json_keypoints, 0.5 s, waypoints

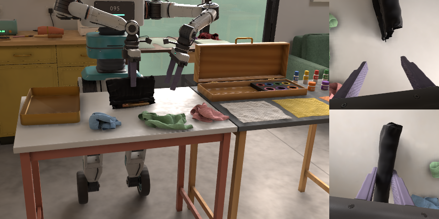R 422 35 113, 0 1 -100, 100 8 0, 33. L 446 215 105, -8 -26 -96, -100 -2 8, 82. Base. Camera 2111 -300 618, -90 27 -35, 27 96 3
{"right": {"points": [421.5, 34.5, 232.8, 395.7, 33.2, 112.8, 448.1, 37.3, 112.9]}, "left": {"points": [455.5, 245.8, 220.9, 395.6, 214.1, 109.6, 497.0, 216.1, 101.0]}, "base": [0.0, 0.0, 0.000]}

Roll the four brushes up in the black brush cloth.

{"right": {"points": [421.6, 34.7, 232.3, 396.8, 33.4, 112.2, 446.6, 37.2, 112.3]}, "left": {"points": [444.4, 259.2, 199.6, 364.1, 200.0, 106.6, 492.2, 201.6, 85.6]}, "base": [0.0, 0.1, 0.000]}
